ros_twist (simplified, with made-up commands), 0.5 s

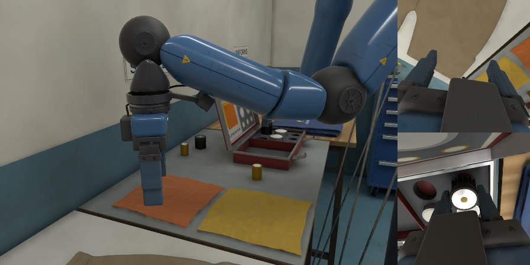R 161 -642 84, 0 0 -100, -49 -87 0, 49. L 600 260 233, 0 0 -100, 0 -100 0, 94. Base. Camera 550 738 457, -5 -96 -28, -100 6 -3

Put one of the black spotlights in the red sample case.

right_twist: {linear: {x: -0.001, y: 0.000, z: -0.026}, angular: {x: 0.00, y: 0.00, z: 0.00}}
right_gripper: {position: 0.043}
left_twist: {linear: {x: 0.000, y: 0.000, z: 0.000}, angular: {x: 0.00, y: 0.00, z: 0.00}}
left_gripper: {position: 0.094}
cmd_vel: {linear: {x: 0.000, y: 0.000}, angular: {z: 0.000}}
